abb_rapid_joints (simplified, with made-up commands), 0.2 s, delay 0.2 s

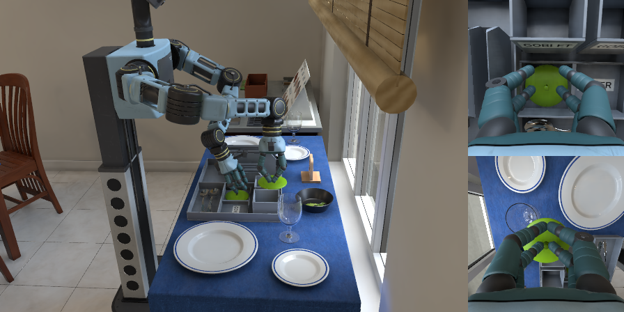R joints 89 49 -103 94 -102 87 47, 503 -289 975, 1 -24 -97, -100 0 -1, 0, tips 19 -5 131, 19 8 131, -19 11 131, -19 -11 131. L joints 67 0 -117 92 -142 75 22, 377 -58 816, 43 2 -90, 1 -100 -1, 35, tips 19 27 131, 19 -25 132, -19 -25 132, -19 25 132. Torso joints 782. Base. Camera 523 -1453 1591, -11 90 -42, 99 10 -4
T_ROB_R: MoveAbsJ [89.1,49.0,-102.7,94.1,-101.8,86.5,47.0], v10, fine, tool0;
T_ROB_R: g_MoveTo 0.0;
T_ROB_R: Set_thumb [18.6,-4.8,130.7];
T_ROB_R: Set_index [18.6,8.4,130.6];
T_ROB_R: Set_middle [-18.6,11.1,131.4];
T_ROB_R: Set_ring [-18.6,-11.1,131.4];
T_ROB_L: MoveAbsJ [67.2,-0.1,-117.4,92.0,-141.7,74.6,22.3], v10, fine, tool0;
T_ROB_L: g_MoveTo 35.3;
T_ROB_L: Set_thumb [18.6,26.7,131.5];
T_ROB_L: Set_index [18.6,-24.9,131.6];
T_ROB_L: Set_middle [-18.6,-25.3,131.6];
T_ROB_L: Set_ring [-18.6,25.3,131.6];
Set_torso [781.9];
Set_base [0.0,0.0,0.0];

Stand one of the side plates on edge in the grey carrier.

T_ROB_R: MoveAbsJ [86.8,48.5,-105.9,115.9,-104.9,88.0,69.8], v500, fine, tool0;
T_ROB_R: Set_thumb [18.6,-3.2,129.9];
T_ROB_R: Set_index [18.6,4.9,129.4];
T_ROB_R: Set_middle [-18.6,4.0,128.8];
T_ROB_R: Set_ring [-18.6,-4.0,128.8];
T_ROB_L: MoveAbsJ [75.2,14.8,-106.6,109.5,-133.3,84.0,32.2], v400, fine, tool0;
T_ROB_L: g_MoveTo 44.7;
T_ROB_L: Set_thumb [18.6,29.9,131.5];
T_ROB_L: Set_index [18.6,-30.7,130.8];
T_ROB_L: Set_middle [-18.6,-30.2,130.6];
T_ROB_L: Set_ring [-18.6,30.5,130.4];
Set_torso [781.0];
